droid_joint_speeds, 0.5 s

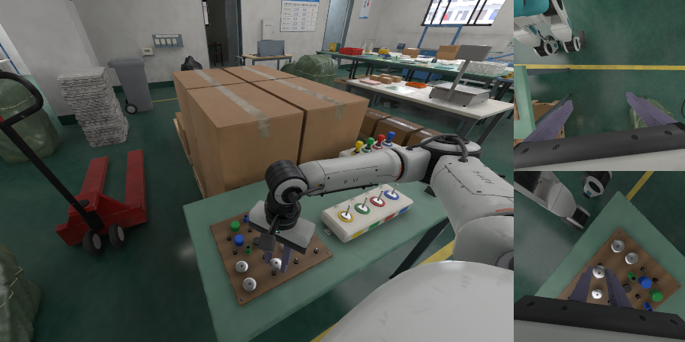R joints 72 64 -83 132 -102 88 -46, 332 -243 51, 1 0 -100, 92 40 0, 33. L joints 141 60 -124 101 -65 97 -144, 417 342 281, 0 0 -100, 0 100 0, 128. Torso joints 352. Base. Camera 142 -50 528, 66 -46 -59, -58 -82 0

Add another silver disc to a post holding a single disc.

[0.06, 0.65, 0.18, -0.11, 0.28, 0.00, -0.75, 0.79, 0.00, 0.00, 0.00, 0.00, 0.00, 0.00, 0.00, 0.00, 0.000, 0.000, 0.000, 0.000]
